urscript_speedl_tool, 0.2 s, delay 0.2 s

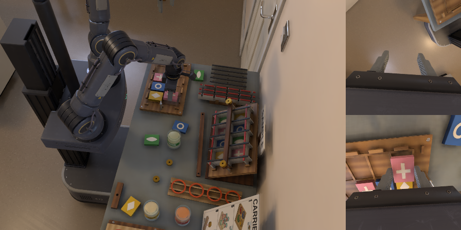R 7 1183 901, -6 100 -6, -16 -6 -98, 48. L -18 1022 1313, 0 100 0, -72 0 -69, 65. Base. Camera 1245, 1 83 55, 100 -1 0

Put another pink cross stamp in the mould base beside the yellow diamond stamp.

speedl(in_tool([-0.001, 0.001, 0.041, 0.04, -0.01, 0.00]), a=5) # right
rq_move(166) # right
speedl(in_tool([0.000, 0.000, 0.000, 0.00, 0.00, 0.00]), a=5) # left
rq_move(104) # left
set_base([0.000, 0.000, 0.00])
